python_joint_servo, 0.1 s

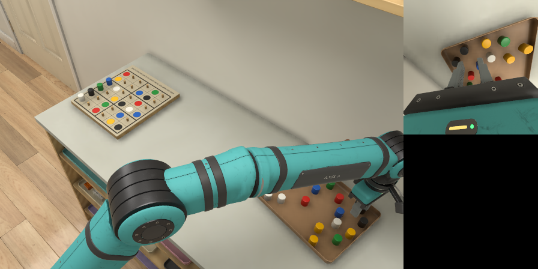R joints 9 33 69 0 78 -104, 964 -137 67, -1 1 -100, -100 -10 0, 30. Camera 364 -394 886, 31 61 -73, 89 -45 0
arm.servo_j([0.152, 0.583, 1.205, 0.008, 1.355, -1.820])
arm.gripper.move(0.030)

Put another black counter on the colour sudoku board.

arm.servo_j([0.170, 0.617, 1.184, 0.003, 1.337, -1.838])
